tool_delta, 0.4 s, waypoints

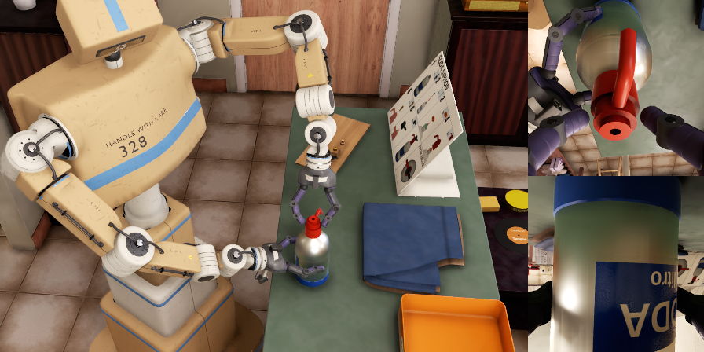R 82 1245 1013, 88 34 33, -35 0 94, 79, tips 0 -49 145, 0 46 146. L 84 1112 1014, -7 94 -35, 98 0 -20, 40, tips 0 27 145, 0 -29 146. Base. Camera 1326, -2 69 73, 100 4 0

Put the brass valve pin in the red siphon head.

R500500499500500500485t500542490i500443479 L532499460500503498504t500503501i500500500 B500500500
